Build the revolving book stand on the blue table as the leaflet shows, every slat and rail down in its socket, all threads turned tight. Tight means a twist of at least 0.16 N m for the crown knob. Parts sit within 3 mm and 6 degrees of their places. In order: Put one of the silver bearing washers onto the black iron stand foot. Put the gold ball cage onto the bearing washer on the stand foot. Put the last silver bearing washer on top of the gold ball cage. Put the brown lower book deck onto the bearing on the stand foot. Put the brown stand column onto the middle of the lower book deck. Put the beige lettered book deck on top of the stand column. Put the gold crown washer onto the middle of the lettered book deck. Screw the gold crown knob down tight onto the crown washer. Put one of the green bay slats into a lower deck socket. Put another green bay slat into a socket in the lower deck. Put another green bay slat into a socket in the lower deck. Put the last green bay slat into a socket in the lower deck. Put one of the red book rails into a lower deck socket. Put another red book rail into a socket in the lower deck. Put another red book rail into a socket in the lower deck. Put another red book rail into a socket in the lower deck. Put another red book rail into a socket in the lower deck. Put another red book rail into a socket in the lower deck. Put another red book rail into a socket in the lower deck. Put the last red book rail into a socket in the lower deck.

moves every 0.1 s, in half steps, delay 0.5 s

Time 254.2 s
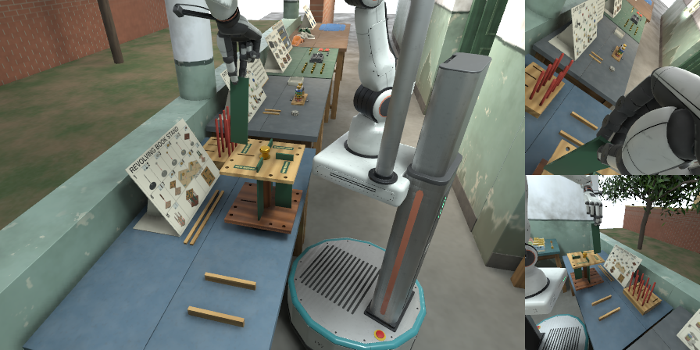C533 R483573500504600505525494597001t522556677i533578678m508578678r486560580l469560572e572513505

R503498500
hold
R501502502
R500504503
R501506504499498498500
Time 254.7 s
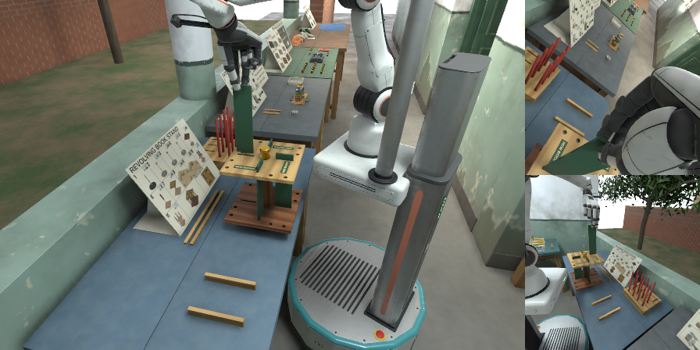C533 R484576495509600502527495596001t522556677i533578678m508578678r486560580l469560572e569515503

R501506504
hold
hold
hold
hold
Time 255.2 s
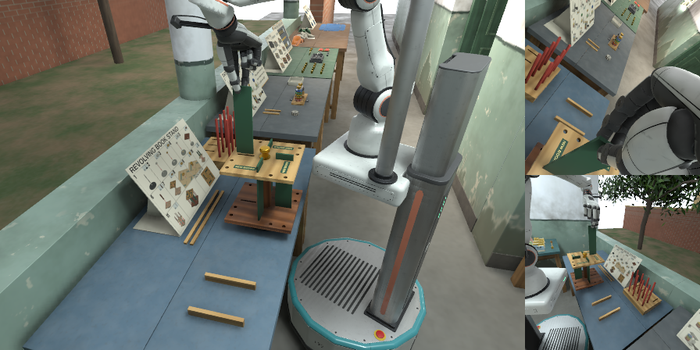C533 R484577495509600502527496596001t522556677i533578678m508578678r486560580l469560572e568515503

R503498503
R502500506
R502502506
R503504503
R504504502
R504506502
R504508502
R503508503
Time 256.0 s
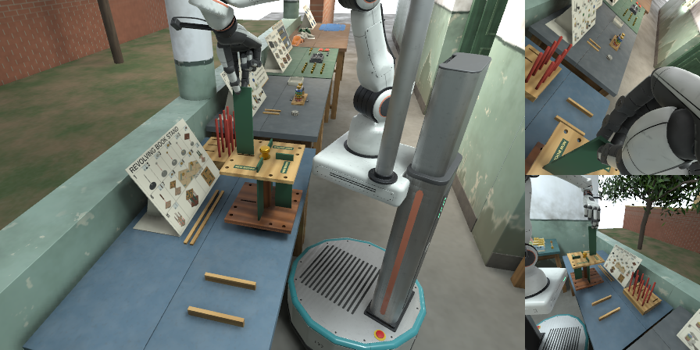C533 R484578496509600502527496596001t522556677i533578678m508578678r486560580l469560572e569515503

R501508502
R501508502
hold
R504500502
hold
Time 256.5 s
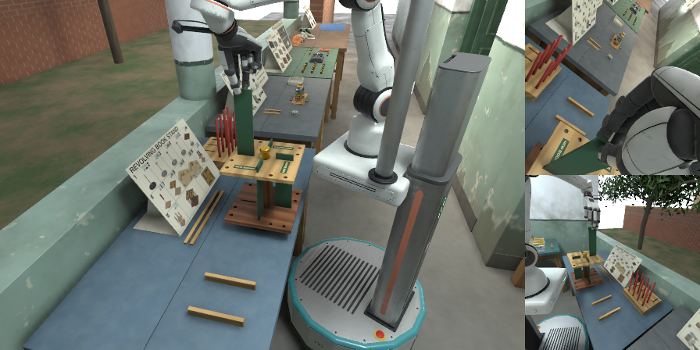C533 R484580496510600502527496596001t522556677i533578678m508578678r486560580l469560572e569515503

hold
R501524502t501519493m500490495r499501499
R501552502
R503574503
R503584503
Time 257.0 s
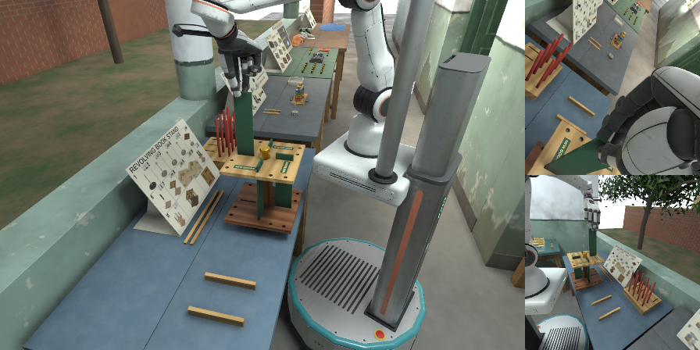C533 R484582496510600502527496596001t522556677i533578678m508578678r486560580l469560572e569515503

R503592503
R503592503
R504592502
R504586502
R503566503
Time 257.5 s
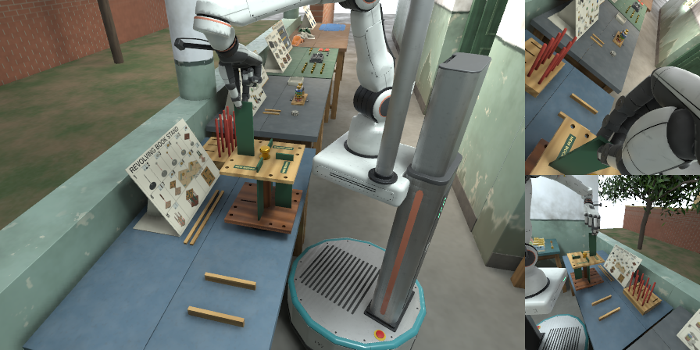C533 R484592496510599502527496596000t522556677i533578678m509578678r485560579l469560572e568515503

R503544503
R503520503
hold
hold
hold
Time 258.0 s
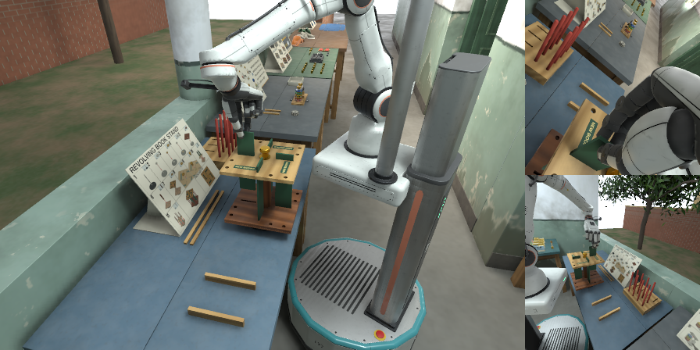C533 R485618497510599502527495596000t522556677i533578678m509578678r485560579l469560572e562518501

hold
hold
hold
R501500502
hold
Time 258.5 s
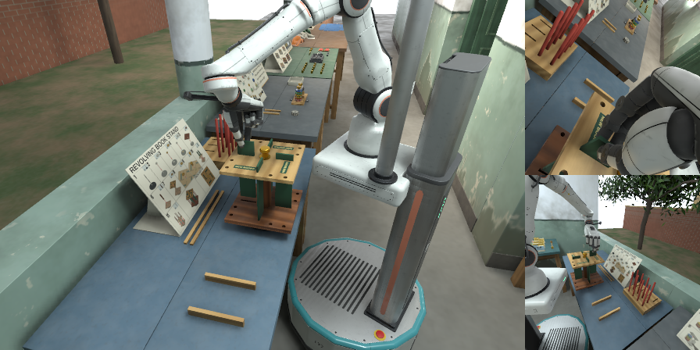C533 R485624497509600501527496596000t522556677i533578678m509578678r485560579l469560572e561518500

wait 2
R501500502
R501504502
R503508500
R503510500502500499500
R503510500
R501510502
R501510502
R501510502t502519493i498491497r500501500
